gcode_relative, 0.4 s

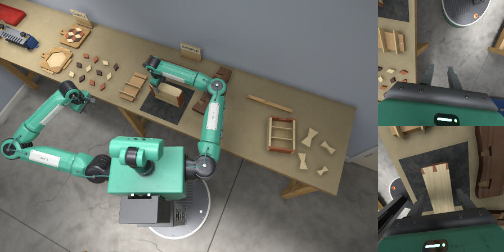R 629 15 974, 0 0 -100, 89 -45 0, 80. L 410 376 1102, 1 0 -100, -90 44 -1, 36. Base. Camera -155 -253 2204, 38 7 -92, 0 -100 -7

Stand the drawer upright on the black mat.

T1 G91 G1 X0.2 Y0.0 Z13.4
